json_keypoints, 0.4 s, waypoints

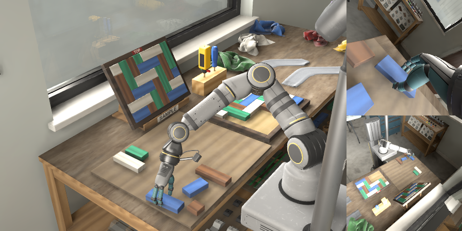R 394 289 33, 1 0 -100, -10 100 0, 43, tips 13 11 105, 18 67 105, 3 67 105. Base. Camera -294 1040 959, 55 -65 -52, -78 -63 -3
{"arm": {"points": [393.3, 288.9, 152.7, 396.9, 257.7, 32.8, 390.9, 320.0, 32.7], "thumb": [13.2, 11.4, 104.6], "index": [17.8, 66.6, 105.5], "middle": [3.3, 66.8, 105.3]}, "base": [0.0, 0.0, 0.000]}

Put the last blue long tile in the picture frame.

{"arm": {"points": [393.9, 288.7, 149.6, 396.5, 268.0, 29.6, 392.5, 309.4, 29.5], "thumb": [14.0, 28.3, 102.2], "index": [16.9, 54.6, 103.2], "middle": [3.3, 59.4, 103.9]}, "base": [0.0, 0.1, 0.000]}
